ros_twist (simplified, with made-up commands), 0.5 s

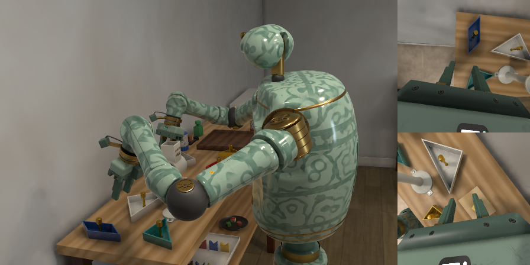R 478 -260 142, 27 30 -91, 75 -66 1, 40. L 527 169 194, 37 -18 -91, -43 -90 0, 41. Base. Camera 168 1297 709, 10 -95 -29, -99 -9 -7

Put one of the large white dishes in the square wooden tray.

right_twist: {linear: {x: 0.000, y: 0.000, z: 0.000}, angular: {x: 0.00, y: 0.00, z: 0.00}}
right_gripper: {position: 0.040}
left_twist: {linear: {x: 0.000, y: 0.000, z: 0.000}, angular: {x: 0.00, y: 0.00, z: 0.00}}
left_gripper: {position: 0.041}
cmd_vel: {linear: {x: -0.052, y: -0.056}, angular: {z: -0.065}}
